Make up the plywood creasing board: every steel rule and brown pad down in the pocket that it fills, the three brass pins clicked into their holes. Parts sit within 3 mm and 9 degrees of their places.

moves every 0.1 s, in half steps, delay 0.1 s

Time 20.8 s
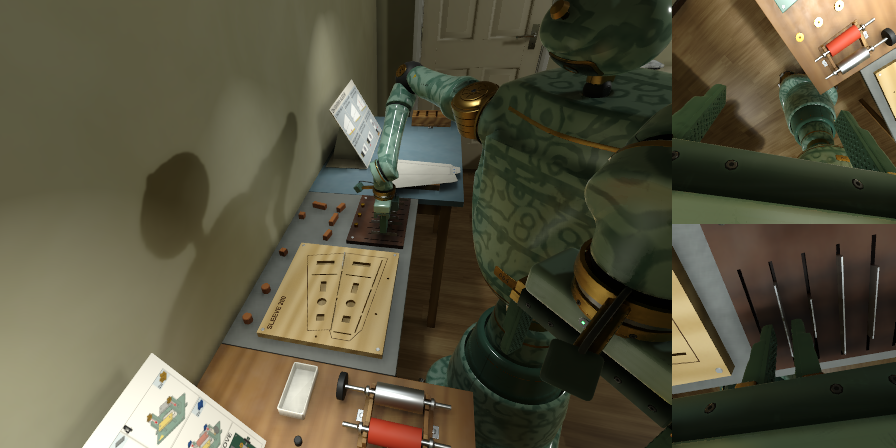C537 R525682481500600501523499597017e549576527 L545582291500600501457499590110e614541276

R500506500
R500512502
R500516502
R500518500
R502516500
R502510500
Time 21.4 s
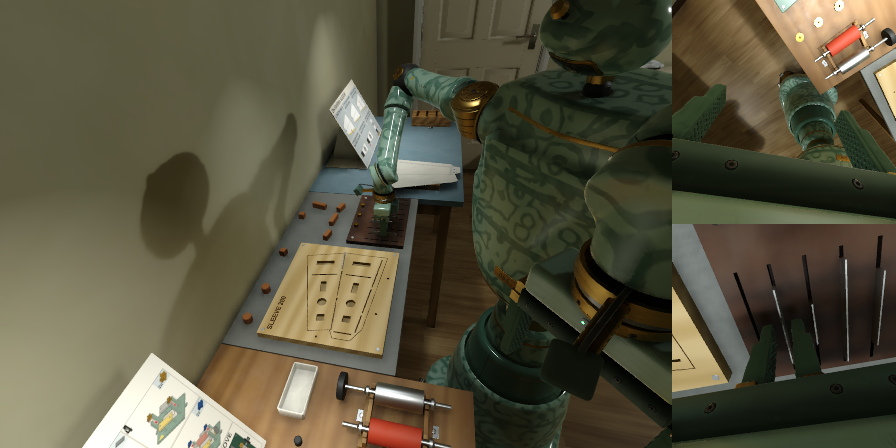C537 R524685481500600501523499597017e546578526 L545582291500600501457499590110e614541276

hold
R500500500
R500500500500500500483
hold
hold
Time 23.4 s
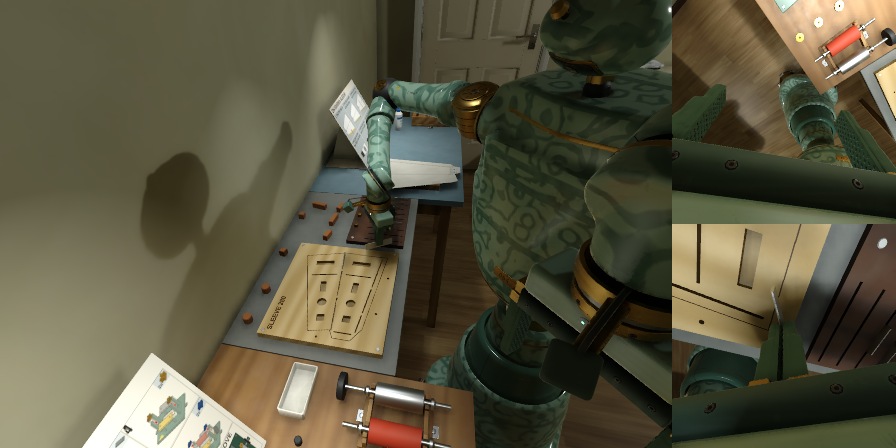C537 R518675454500600501469499595002e531584517 L545582291500600501457499590110e614541276

R484500435500462500500e443516449
R482498435498462500500e449514448
R485500437498462500500
R485500437500460500500
R485500437500462500500
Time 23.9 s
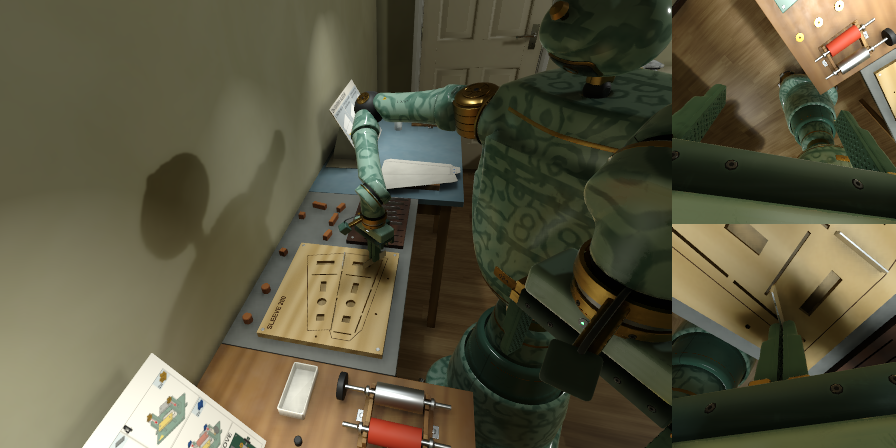C537 R513675437500600500437500578002e517588504 L545582291500600501457499590110e614541276

R484500435500462500500
R484500435500462500500
R484500435500462500500
R485502437498462500500
R485504445498466502500
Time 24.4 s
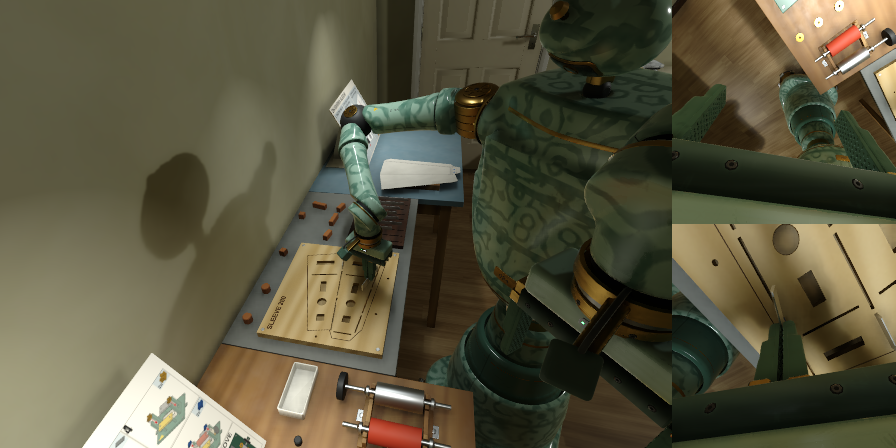C537 R509676420501600501414500551002e506591487 L545582291500600501457499590110e614541276

R490506455498472502500
R493510468500480500500
R496514480500488500500
R497510492
hold
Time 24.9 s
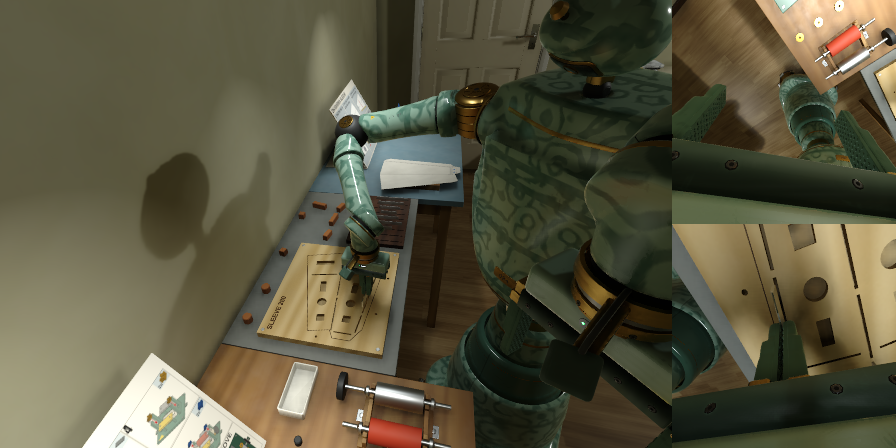C537 R506678410500600501406500533002e503594477 L545582291500600501457499590110e614541276

hold
hold
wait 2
R500508498
R500518498
R500520498
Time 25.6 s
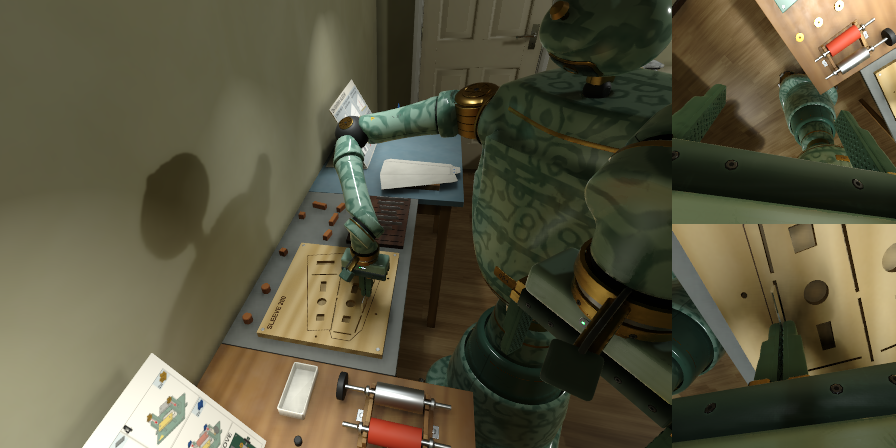C537 R506679410500600501406500533002e503595476 L545582291500600501457499590110e614541276

R500514500
R500512500
R502512500
R502514500
R500514500
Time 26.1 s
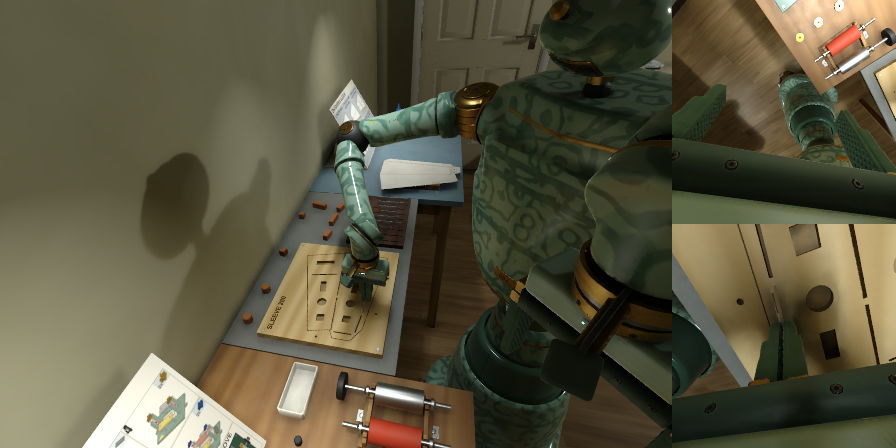C537 R506684410500600501406500533002e503597475 L545582291500600501457499590110e614541276

hold
hold
R500500500500500500512
hold
hold
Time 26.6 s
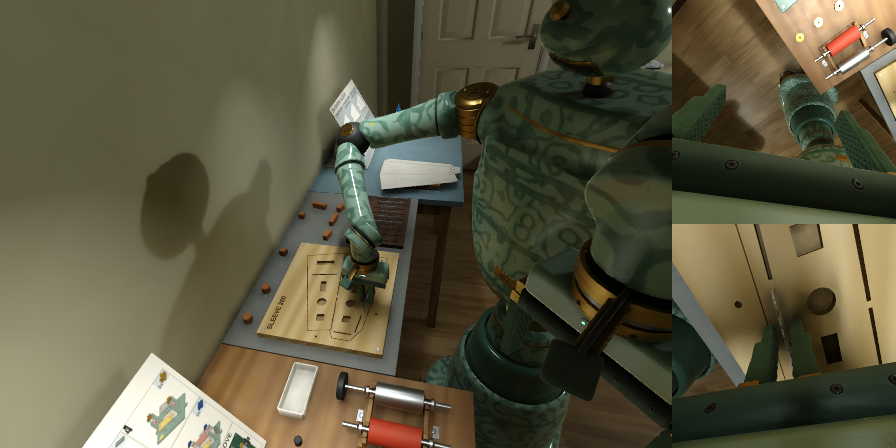C537 R506686410500600501406500533014e503598475 L545582291500600501457499590110e614541276

hold
R500496502
R500482502
R502466504500502500503
R508466519500512500500
R512476541500522500500
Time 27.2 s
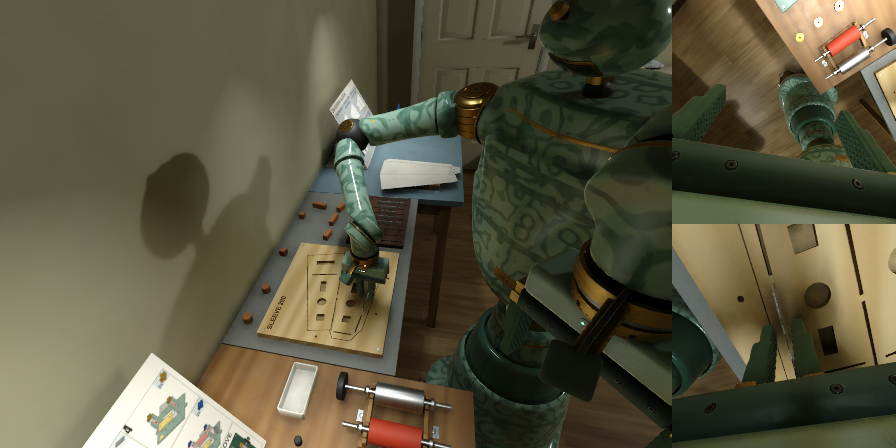C537 R506681411500600500406500535017e503597476 L545582291500600501457499590110e614541276

R515486557500530500500
R518492565500534500500
R518498569500538500500
R518498571500538500500
R518498569500536500500
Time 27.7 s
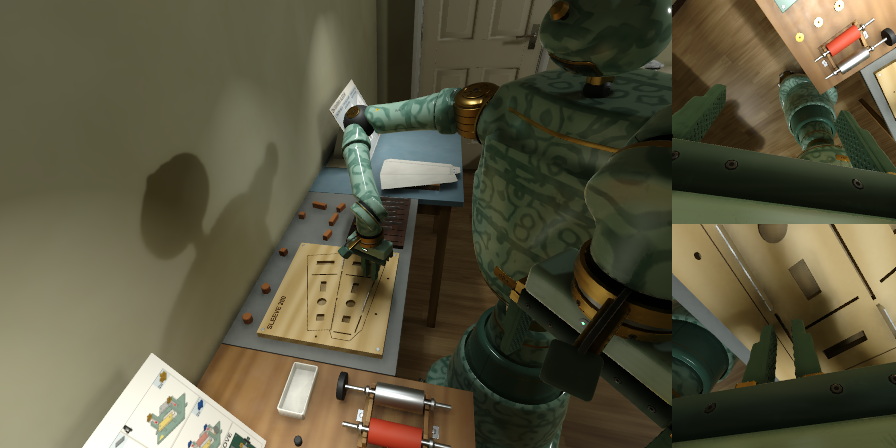C537 R510678425500600500419500558017e508593491 L545582291500600501457499590110e614541276

R520498569500536498500
R520500569500538498500
R518500571502538500500
R518500571502538500500
R518500569500536500500
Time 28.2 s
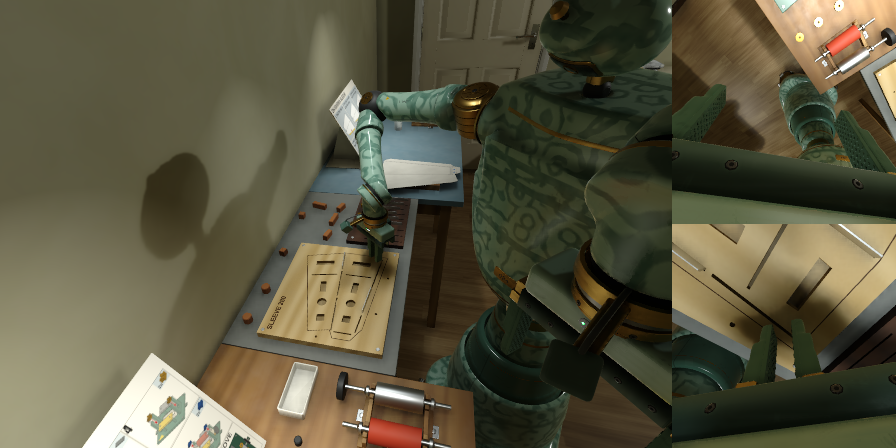C537 R515678445500600500446500584017e520589507 L545582291500600501457499590110e614541276

R518500569500536500500
R518500569500536500500
R518502569500538500500
R518502569500538500500
R518500569500536500500
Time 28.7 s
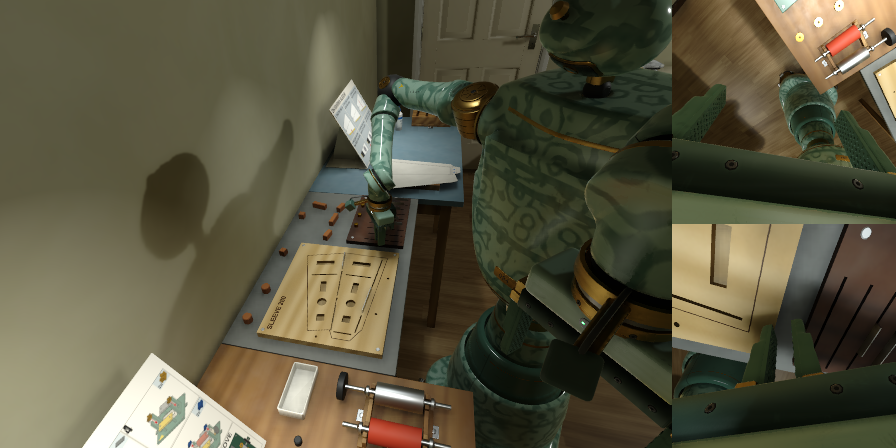C537 R520678463500600500478500598017e535583520 L545582291500600501457499590110e614541276

R518502569500536500500
R518504569500538500500
R518504569502536498500e556478523
R515504561500532500500e552482518
R512506549500528500500
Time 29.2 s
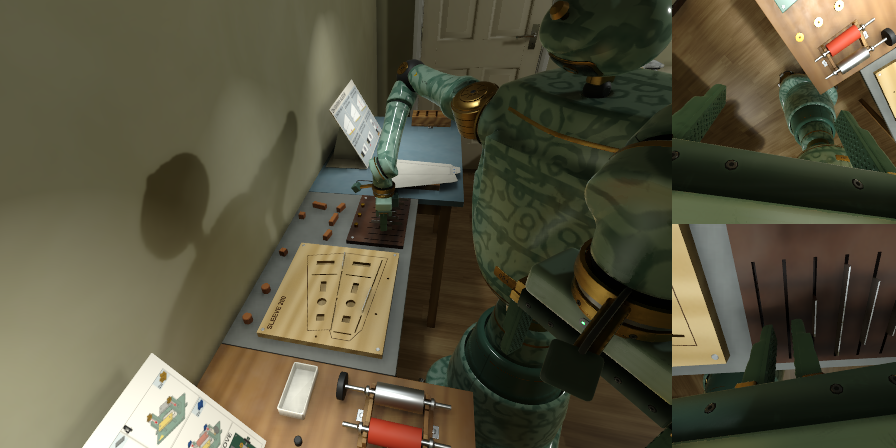C537 R524679480501600501508499600017e550575527 L545582291500600501457499590110e614541276

R509512535500518500500
R506514522500510500500
R503510510
R502504504502502500500
R500500500
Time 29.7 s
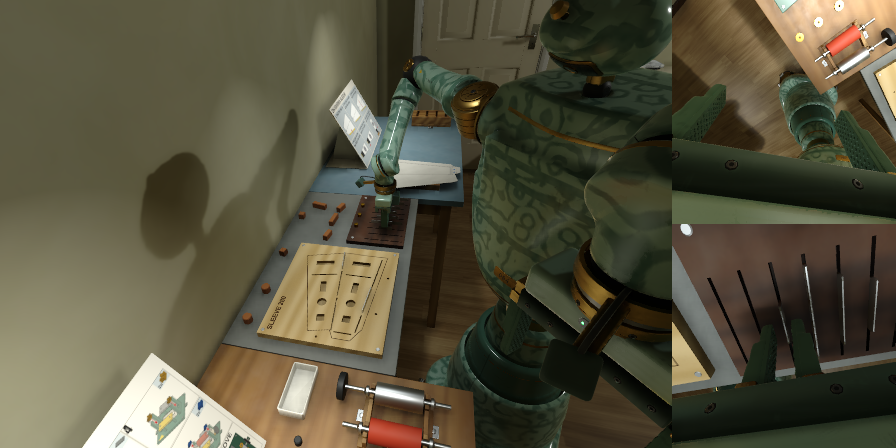C537 R526682488500600500523500597017e554573528 L545582291500600501457499590110e614541276

R500498500500500500500
hold
hold
R502504500
R502510500
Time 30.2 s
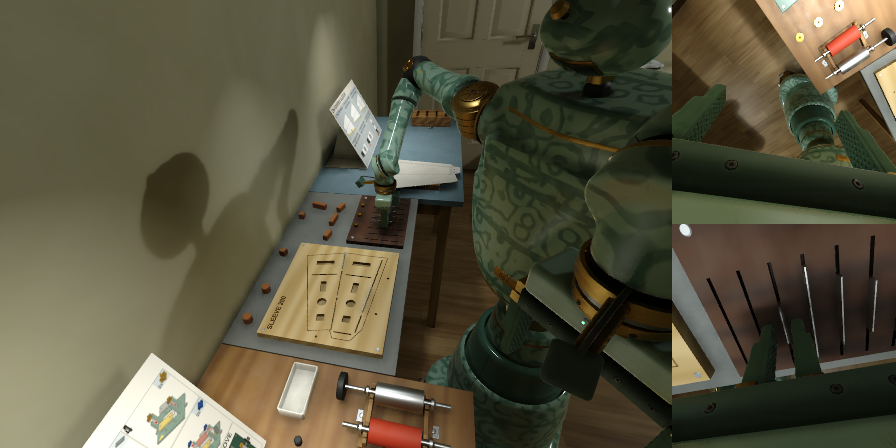C537 R526682488500600500524499597017e554573528 L545582291500600501457499590110e614541276

R500516500
R500520500
R500516500
R500510500
hold
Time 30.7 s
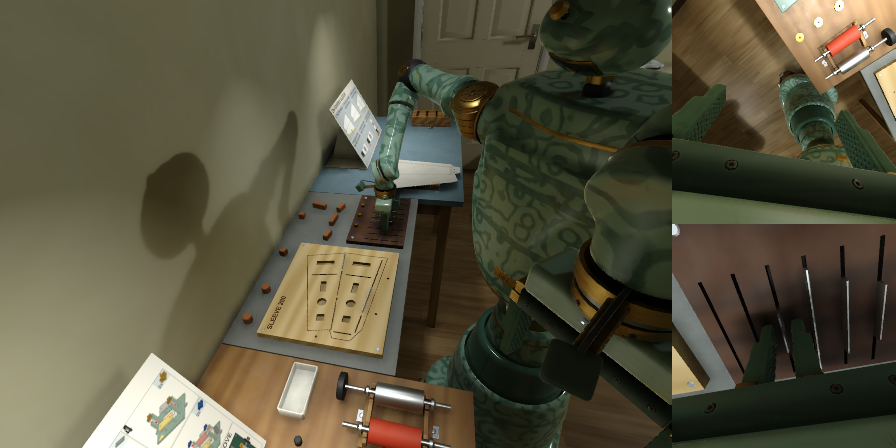C537 R526686488501600501524499597017e551575527 L545582291500600501457499590110e614541276

hold
hold
R500500500500500500483
hold
hold
hold
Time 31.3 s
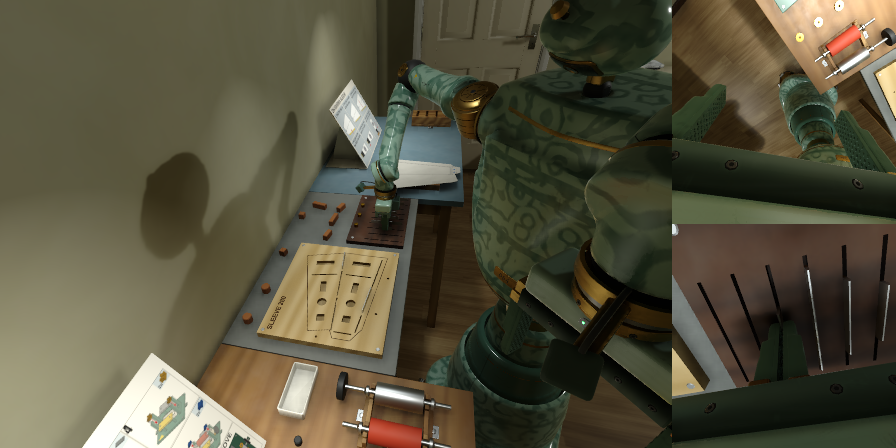C537 R526686488501600501524499597002e550575527 L545582291500600501457499590110e614541276

R502488500
R502470500
R499456492
R492450477
R482458451
